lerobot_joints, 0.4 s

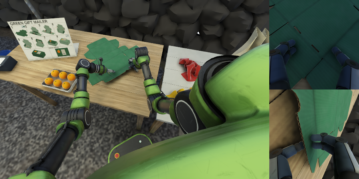R joints 14 20 88 3 -102 -24, 680 -322 823, 71 14 -69, 68 13 72, 1, tips 0 -18 124, 12 1 127, -12 1 127. L joints -19 39 54 51 -81 55, 711 -113 827, 43 -37 -83, -61 -79 4, 100, tips 0 59 146, 12 -58 146, -12 -58 146. Torso joints 556. Base. Head -29 60. Camera 91 -32 1545, 43 -24 -87, -48 -88 0
{"right_j1.pos": 14.1, "right_j2.pos": 20.4, "right_j3.pos": 87.6, "right_j4.pos": 2.9, "right_j5.pos": -102.4, "right_j6.pos": -24.4, "right_grip.pos": 1, "right_thumb_x.pos": 0.0, "right_thumb_y.pos": -17.8, "right_thumb_z.pos": 124.2, "right_index_x.pos": 11.5, "right_index_y.pos": 0.7, "right_index_z.pos": 126.6, "right_middle_x.pos": -11.5, "right_middle_y.pos": 0.7, "right_middle_z.pos": 126.8, "left_j1.pos": -18.6, "left_j2.pos": 39.1, "left_j3.pos": 53.6, "left_j4.pos": 51.4, "left_j5.pos": -80.8, "left_j6.pos": 55.4, "left_grip.pos": 80, "left_thumb_x.pos": 0.0, "left_thumb_y.pos": 59.2, "left_thumb_z.pos": 145.5, "left_index_x.pos": 11.5, "left_index_y.pos": -58.4, "left_index_z.pos": 146.2, "left_middle_x.pos": -11.5, "left_middle_y.pos": -58.1, "left_middle_z.pos": 146.3, "t1.pos": 556.0, "forward.pos": 0.0, "left.pos": 0.0, "turn_left.pos": 0.0, "pan.pos": -28.6, "tilt.pos": 60.3}

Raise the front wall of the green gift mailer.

{"right_j1.pos": 12.9, "right_j2.pos": 16.7, "right_j3.pos": 93.1, "right_j4.pos": 1.9, "right_j5.pos": -104.0, "right_j6.pos": -18.9, "right_grip.pos": 0, "right_thumb_x.pos": 0.0, "right_thumb_y.pos": -5.0, "right_thumb_z.pos": 117.9, "right_index_x.pos": 11.5, "right_index_y.pos": -11.3, "right_index_z.pos": 120.5, "right_middle_x.pos": -11.5, "right_middle_y.pos": -10.8, "right_middle_z.pos": 120.9, "left_j1.pos": -18.3, "left_j2.pos": 39.6, "left_j3.pos": 51.2, "left_j4.pos": 53.1, "left_j5.pos": -80.5, "left_j6.pos": 54.4, "left_grip.pos": 76, "left_thumb_x.pos": 0.0, "left_thumb_y.pos": 59.4, "left_thumb_z.pos": 145.5, "left_index_x.pos": 11.5, "left_index_y.pos": -58.5, "left_index_z.pos": 146.1, "left_middle_x.pos": -11.5, "left_middle_y.pos": -49.4, "left_middle_z.pos": 148.2, "t1.pos": 555.4, "forward.pos": -0.2, "left.pos": -0.1, "turn_left.pos": 0.0, "pan.pos": -28.6, "tilt.pos": 60.3}
